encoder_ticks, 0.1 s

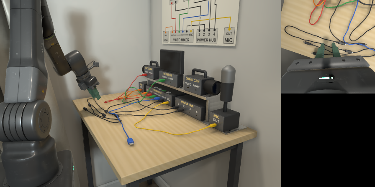R joints -73 28 110 -41 28 77, 310 416 80, 39 23 -89, 51 -86 1, 25. Torso joints 369. Base. Camera 207 -629 375, 30 91 -27, 95 -32 -3
1218,2371,3294,1581,2364,2919,25,369,0,0,2048

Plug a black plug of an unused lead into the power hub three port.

1228,2364,3285,1695,2295,2640,25,369,0,0,2048
